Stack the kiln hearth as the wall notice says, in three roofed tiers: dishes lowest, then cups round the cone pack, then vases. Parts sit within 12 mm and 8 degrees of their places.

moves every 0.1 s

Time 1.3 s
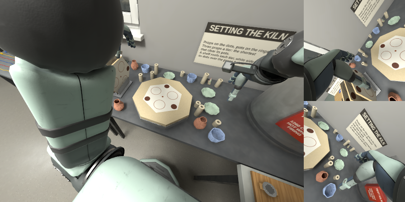C554 R567568308500600499550501587081t513490603i518589604m503590605r489590602e581513226 L472555353500600500452500413081t513510603i518411604m503411605r489410602e481508274 E529553

R500499499 L500499499
R500497499 L500497499
R499492499e500493501 L500492499e500493501
R499485499e500485501 L499485499e501485501
R499479499e500480501 L499479498e500480501
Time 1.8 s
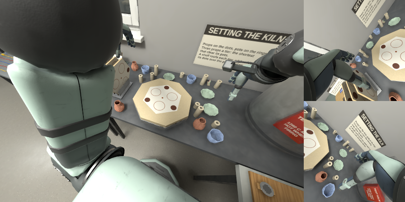C554 R567567308500600499550501587081t513490603i518589604m503590605r489590602e581514226 L472555353500600500452500413081t513510603i518411604m503411605r489410602e481509274 E529553

R500474498e499479500 L500474498e498479500
R500475498e499479500 L500475499e498479500
R500477499e499479501 L500477499e499479501
R500480499e500480501 L500479499e500480501
R500480499e500480501 L500479499e501480501
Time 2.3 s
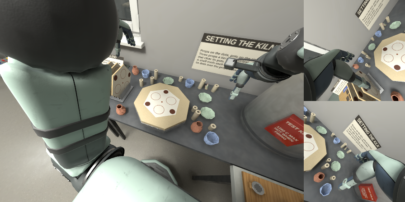C554 R567566308500600499550501587081t513490603i518589604m503590605r489590602e581514226 L472553353500600500452500413081t513510603i518411604m503411605r489410602e480509273 E529553

R499480499e501480501 L499480499e501480502
R499479499e500480502 L499480499e501480501
R500480499e500480501 L499480499e501480501
R500479499e500480501 L500479499e500480501
R500480499e501480501 L500480499e501480501
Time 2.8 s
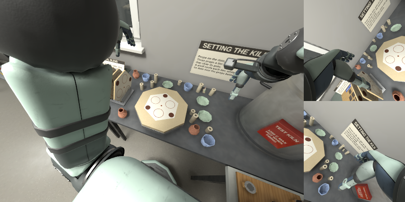C554 R567566308500600499550501587081t513490603i518589604m503590605r489590602e581514226 L472553353500600500452500413081t513510603i518411604m503411605r489410602e480509274 E529553

R499485499e503481502 L500484498e503481502
R500492499e503488502 L500492498e503488502
R500497499
hold
hold
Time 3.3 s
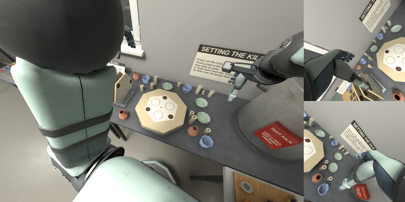C554 R567568308500600499550501587081t513490603i518589604m503590605r489590602e581513226 L472555353500600500452500413081t513510603i518411604m503411605r489410602e481508274 E529553

hold
hold
L499499499e496498498
Le490495493
Le486493489
Le484493488
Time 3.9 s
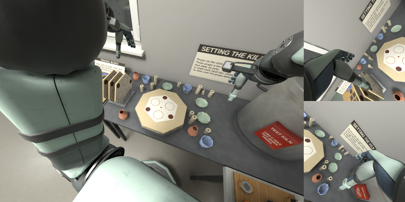C554 R567568308500600499550501587081t513490603i518589604m503590605r489590602e581513226 L472555353500600500452500413081t513510603i518411604m503411605r489410602e477507271 E529553

hold
Le495498497
hold
L500499499
hold
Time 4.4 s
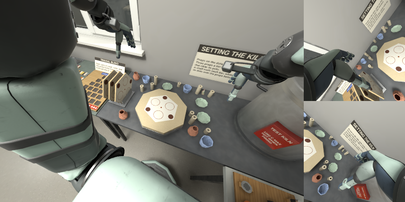C554 R567568308500600499550501587081t513490603i518589604m503590605r489590602e581513226 L472555353500600500452500413081t513510603i518411604m503411605r489410602e474505268 E529553

hold
B502503501
B509510506
B519521512
B528531518
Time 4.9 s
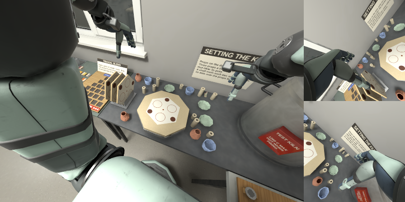C554 R567567309500600500550500587081t513490603i518589604m503590605r489590602e581514227 L472554354500600501452500413081t513510603i518411604m503411605r489410602e474506270 E529553

B534539522
B538545525
B540547526
B538544525
B534539522
